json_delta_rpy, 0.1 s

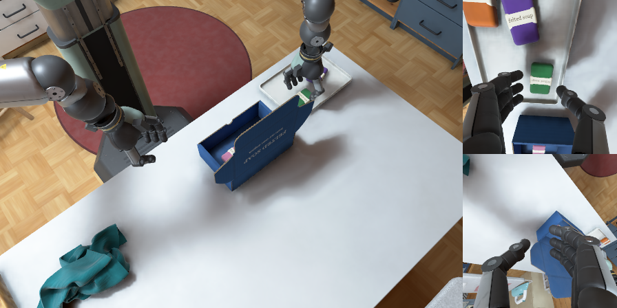R 518 -121 1050, 14 31 -94, -68 72 13, 32, tips 0 -25 145, 23 24 146, 0 24 146, -23 24 147. L 551 370 883, 0 0 -100, 100 -1 0, 55, tips 0 37 145, 23 -36 147, 0 -36 147, -23 -36 146. Base. Camera 1003 -242 1841, -39 28 -88, 64 77 -4

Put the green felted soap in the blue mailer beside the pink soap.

{"right": {"grip": 0.26}, "left": {"position": {"x": -1.0, "y": 0.0, "z": -10.6}, "grip": 0.45}}
